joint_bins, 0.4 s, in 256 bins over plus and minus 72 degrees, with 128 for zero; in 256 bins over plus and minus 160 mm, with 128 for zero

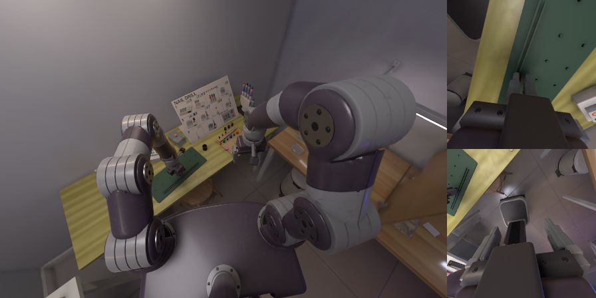R joints -9 -8 29 122 0 37 9, 317 -150 1115, 0 0 -100, 0 -100 0, 94. L joints 0 54 33 84 1 9 137, 423 189 818, -1 0 -100, 67 74 0, 12. Torso joints 817. Base. Camera 12 -10 1679, 53 -8 -84, -14 -99 0

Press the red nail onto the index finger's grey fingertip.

128 128 128 128 128 128 128 255 128 128 128 128 128 129 128 4 128 128 128 128
